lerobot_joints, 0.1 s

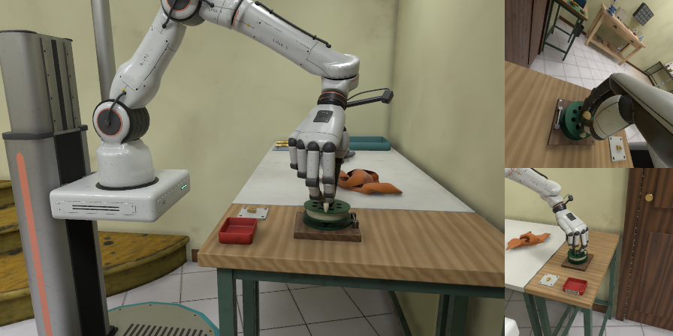R joints 3 29 92 -62 90 96, 609 -162 83, 0 1 -100, -37 -93 -1, 14, tips 23 44 176, 33 80 178, 8 79 177, -14 58 85, -30 58 77. Torso joints 443. Base. Camera 564 -910 310, -15 96 -22, 99 15 -2
{"j1.pos": 3.3, "j2.pos": 29.1, "j3.pos": 91.9, "j4.pos": -62.1, "j5.pos": 90.0, "j6.pos": 96.0, "grip.pos": 10, "thumb_x.pos": 22.7, "thumb_y.pos": 44.3, "thumb_z.pos": 176.0, "index_x.pos": 33.0, "index_y.pos": 80.0, "index_z.pos": 177.8, "middle_x.pos": 8.0, "middle_y.pos": 79.1, "middle_z.pos": 177.3, "ring_x.pos": -13.6, "ring_y.pos": 57.9, "ring_z.pos": 84.9, "little_x.pos": -29.8, "little_y.pos": 57.6, "little_z.pos": 77.2, "t1.pos": 443.1, "forward.pos": 0.0, "left.pos": 0.0, "turn_left.pos": 0.0}

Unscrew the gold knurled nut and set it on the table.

{"j1.pos": 3.4, "j2.pos": 21.1, "j3.pos": 103.9, "j4.pos": -62.6, "j5.pos": 69.9, "j6.pos": 89.9, "grip.pos": 0, "thumb_x.pos": 23.4, "thumb_y.pos": 69.1, "thumb_z.pos": 168.0, "index_x.pos": 30.6, "index_y.pos": 67.9, "index_z.pos": 173.4, "middle_x.pos": 8.1, "middle_y.pos": 68.0, "middle_z.pos": 172.4, "ring_x.pos": -14.6, "ring_y.pos": 58.9, "ring_z.pos": 80.9, "little_x.pos": -29.8, "little_y.pos": 58.6, "little_z.pos": 74.2, "t1.pos": 443.0, "forward.pos": 0.0, "left.pos": 0.1, "turn_left.pos": 0.0}
